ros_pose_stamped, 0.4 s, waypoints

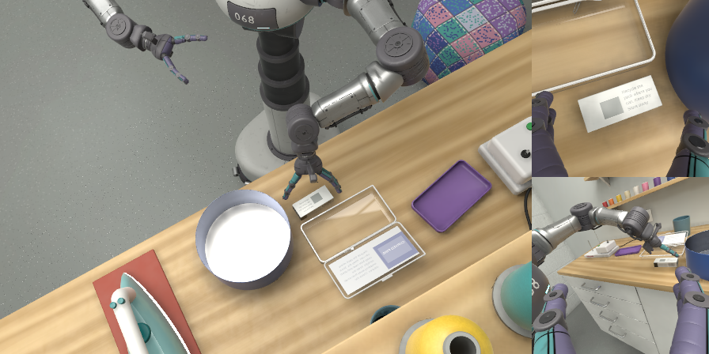R 250 -90 1063, 17 98 -7, 95 -18 -25, 83, tips 0 -50 96, 8 49 97, -8 49 97. L 429 210 915, 46 21 -87, 40 -92 -1, 83, tips 0 57 92, 8 -56 92, -8 -57 93. Camera 797 341 1927, -34 -21 -91, -28 95 -12
right_pose: {position: {x: 0.2503, y: -0.0896, z: 1.0629}, orientation: {x: -0.614, y: -0.398, z: -0.462, w: 0.501}}
right_gripper: {position: 0.0832}
right_thumb: {thumb_x: 0.0000, thumb_y: -0.0498, thumb_z: 0.0961}
right_index: {index_x: 0.0076, index_y: 0.0490, index_z: 0.0969}
right_middle: {middle_x: -0.0076, middle_y: 0.0490, middle_z: 0.0969}
left_pose: {position: {x: 0.4292, y: 0.2099, z: 0.9148}, orientation: {x: -0.946, y: -0.196, z: -0.254, w: 0.056}}
left_gripper: {position: 0.0832}
left_thumb: {thumb_x: 0.0000, thumb_y: 0.0571, thumb_z: 0.0922}
left_index: {index_x: 0.0076, index_y: -0.0563, index_z: 0.0924}
left_middle: {middle_x: -0.0076, middle_y: -0.0566, middle_z: 0.0928}

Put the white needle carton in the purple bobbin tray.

right_pose: {position: {x: 0.2503, y: -0.0896, z: 1.0630}, orientation: {x: -0.614, y: -0.398, z: -0.462, w: 0.501}}
left_pose: {position: {x: 0.4353, y: 0.2112, z: 0.9124}, orientation: {x: -0.898, y: -0.356, z: -0.240, w: 0.099}}
left_thumb: {thumb_x: 0.0000, thumb_y: 0.0568, thumb_z: 0.0924}
left_index: {index_x: 0.0076, index_y: -0.0560, index_z: 0.0926}
left_middle: {middle_x: -0.0076, middle_y: -0.0565, middle_z: 0.0929}
